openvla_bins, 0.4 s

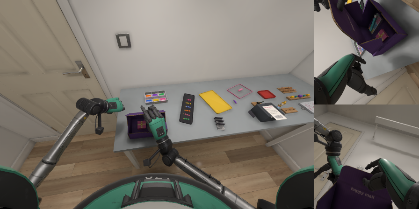R -62 50 515, -54 -50 68, -2 -80 -60, 15, tips 15 40 122, 20 90 128, 2 51 126, -12 71 121, -28 88 110. L -249 33 616, -44 15 89, -87 17 -46, 60, tips 15 5 124, 15 -98 126, 6 -43 74, -10 -40 66, -22 -39 59. Base. Head 0 48. Camera 641, 0 -66 -75

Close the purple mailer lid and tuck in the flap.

128 128 128 128 128 128 1 128 130 127 128 124 128 128 126 127 128 127 128 128 130 128 171 100 158 66 98 105 160 128 128 128 128 128 128 128 128 128 128 128 128 128 128 128 128 128 128 128 128
